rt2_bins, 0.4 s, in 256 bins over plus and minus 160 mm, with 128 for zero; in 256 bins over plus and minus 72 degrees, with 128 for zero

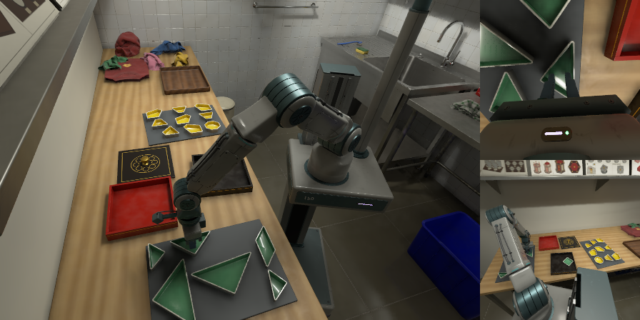R 359 -450 40, -1 0 -100, -91 -41 0, 20. Base. Camera 839 -302 802, -77 -2 -64, -8 99 6

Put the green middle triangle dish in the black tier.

0 128 128 121 128 128 128 171 128 128 128
